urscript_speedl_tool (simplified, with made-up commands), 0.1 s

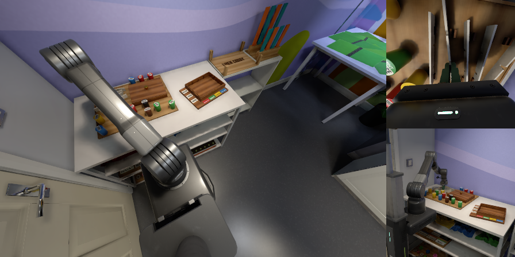R -562 685 635, 1 100 0, -62 0 79, 3. Base. Camera 720, 0 86 51, 100 0 0

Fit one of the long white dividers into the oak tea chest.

speedl(in_tool([-0.067, -0.025, -0.170, 0.00, 0.00, 0.00]), a=5)
rq_move(255)
set_base([0.000, 0.000, 0.00])
